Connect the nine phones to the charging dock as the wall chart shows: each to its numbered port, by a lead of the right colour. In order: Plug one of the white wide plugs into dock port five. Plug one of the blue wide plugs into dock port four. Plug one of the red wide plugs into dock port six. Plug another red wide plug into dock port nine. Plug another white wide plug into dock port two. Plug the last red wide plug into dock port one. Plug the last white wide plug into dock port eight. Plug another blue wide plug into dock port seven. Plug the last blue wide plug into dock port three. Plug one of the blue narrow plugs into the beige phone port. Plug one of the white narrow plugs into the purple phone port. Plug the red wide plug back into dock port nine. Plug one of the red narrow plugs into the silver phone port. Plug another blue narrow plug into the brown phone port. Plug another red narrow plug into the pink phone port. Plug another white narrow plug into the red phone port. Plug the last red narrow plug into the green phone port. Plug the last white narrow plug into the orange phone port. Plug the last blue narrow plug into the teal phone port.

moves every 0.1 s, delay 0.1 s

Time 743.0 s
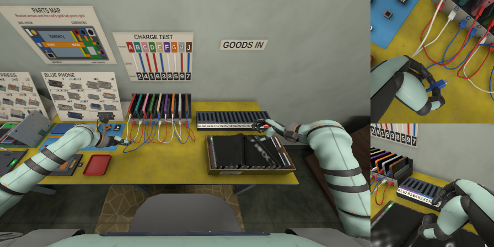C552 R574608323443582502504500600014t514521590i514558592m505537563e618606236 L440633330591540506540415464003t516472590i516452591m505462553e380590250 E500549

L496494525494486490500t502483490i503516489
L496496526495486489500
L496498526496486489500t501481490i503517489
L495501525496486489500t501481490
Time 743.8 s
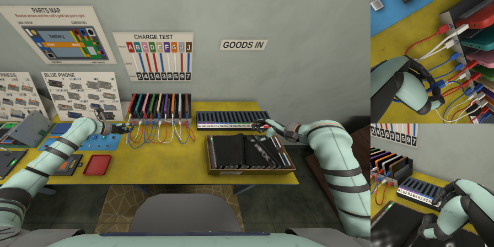C552 R574608323443582502504500600014t514521590i514558592m505537563e618606236 L436635354591510541516402490002t516472591i516452592m505462553e389599260 E500549

L498509525500486489500t501481488i504519487
L499509524500487490500
L500508524500489491500
L500505521500494495500
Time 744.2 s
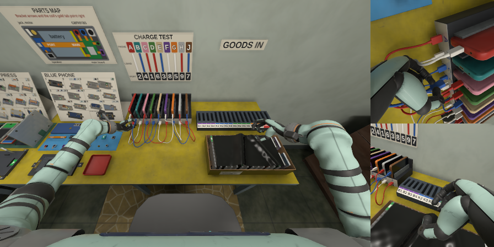C552 R574608323443582502504500600014t514521590i514558592m505537563e618606236 L435638365583498556502400492003t516472591i515452592m505462553e395604264 E500549

L500503515
L500501507
L500499502
Lt501482489i504517488
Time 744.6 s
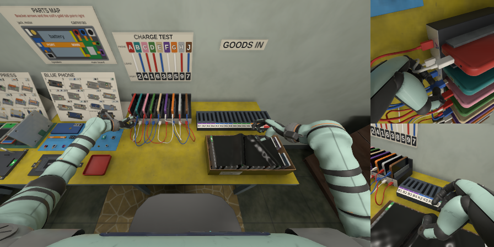C552 R574608323442582502504500600014t514521590i514558592m505537563e617606235 L435640370581495558500400492002t516472591i515452592m505462553e400605269 E500549

Lt500486493i503514492m500500499
Lt499490495i502510495
hold
hold
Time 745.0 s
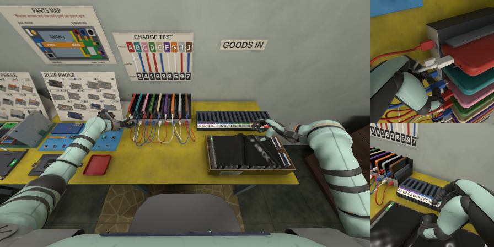C552 R574608323442582502504500600014t514521590i514558592m505537563e618606236 L435640370581496558500400492003t516472591i515452593m505462552e400605269 E500549

Li502511494m500500501
hold
L500498499500499500500
L500498501500495500500
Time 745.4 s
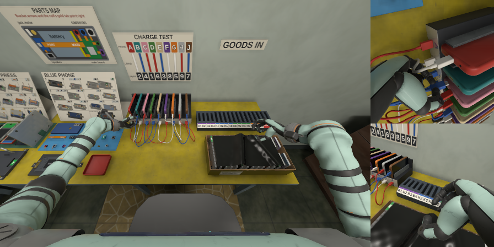C552 R574608323442582502504500600014t514521590i514558592m505537563e617606236 L435640370581496558500400492002t514472591i516452593m505462553e400605269 E500549

L499499503500491501500
L499499502500493501500
L500498501
L500498502
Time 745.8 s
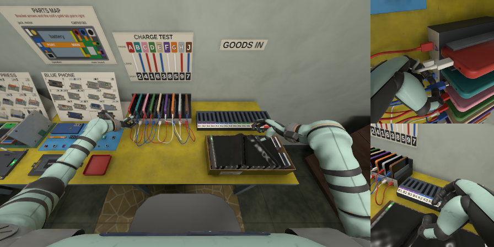C552 R574608323442582502504500600014t514521590i514558592m505537563e617606236 L435640372575496566502400493002t514472591i516452593m505462553e399605268 E500549

L500499503
L501499502
L502499500
L502500500
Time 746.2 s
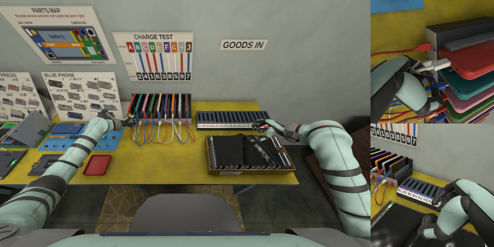C552 R574608323442582502504500600014t514521590i514558592m505537563e617606236 L435640373575496566502400493002t514472591i516452593m505462553e400605269 E500549

L501501500
L500501500499501500500
L499500499497502500500
L498499500493505501500t502488494i501512492
